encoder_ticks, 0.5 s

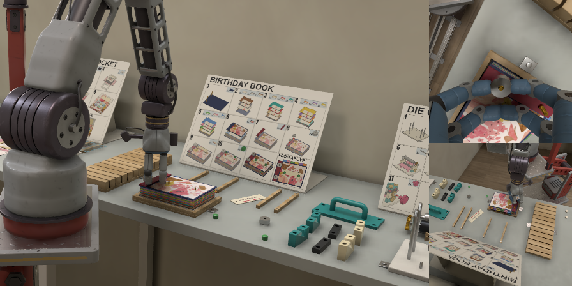R joints -53 28 132 0 19 -30, 529 319 46, 1 1 -100, 12 99 1, 17, tips 18 -16 130, 18 18 130, -18 5 129, -18 -5 129. Torso joints 403. Base. Camera 376 -1099 557, 20 94 -27, 98 -19 6
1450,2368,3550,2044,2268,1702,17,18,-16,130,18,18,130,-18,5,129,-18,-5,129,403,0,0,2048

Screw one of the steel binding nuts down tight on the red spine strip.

1451,2365,3558,2041,2266,1887,3,19,2,117,18,-11,111,-18,-19,108,-18,19,108,403,0,0,2048
